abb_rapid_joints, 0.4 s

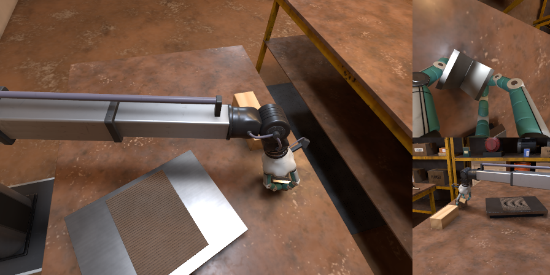R joints 14 226 226 -13 -69 96, 987 -288 56, 29 -29 -91, -34 -92 18, 49, tips 0 -69 146, 7 12 143, -9 11 143. Torso joints 602. Camera 673 -483 677, 17 54 -82, 97 -24 4
MoveAbsJ [14.1,225.5,225.5,-12.8,-69.2,96.4], vmax, fine, tool0;
g_MoveTo 48.8;
Set_thumb [0.0,-69.4,145.6];
Set_index [6.7,11.8,142.5];
Set_middle [-8.5,11.3,142.6];
Set_torso [601.8];

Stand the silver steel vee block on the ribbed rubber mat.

MoveAbsJ [14.4,224.6,224.6,-11.3,-69.0,96.1], vmax, fine, tool0;
g_MoveTo 34.3;
Set_thumb [0.0,-40.3,146.7];
Set_index [4.9,-8.3,135.6];
Set_middle [-1.9,-6.6,134.1];
Set_torso [619.1];
